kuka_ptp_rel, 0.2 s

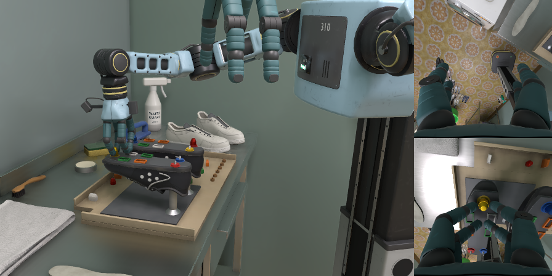R joints 63 32 -62 75 68 -98 148, 541 -193 1073, -8 3 -100, -36 -93 0, 19, tips 17 -17 130, 19 19 131, -19 9 128, -19 -9 128. L joints -10 128 20 93 -52 94 -75, 430 389 1361, 0 0 -100, 0 -100 0, 112, tips 19 66 131, 19 -66 131, -19 -66 131, -19 66 131. Torso joints 888. Base. Camera 574 853 1413, -23 -93 -28, -97 23 3

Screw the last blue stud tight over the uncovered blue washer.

R: PTP_REL {A1 0.61, A2 0.07, A3 0.34, A4 0.38, A5 0.34, A6 -0.92, A7 0.25}
R: GRIP(19.6)
R: SET_thumb({thumb_x 1.0, thumb_y -0.3, thumb_z 0.0})
R: SET_middle({middle_x 0.0, middle_y 5.1, middle_z 2.0})
R: SET_ring({ring_x 0.0, ring_y -5.0, ring_z 2.0})
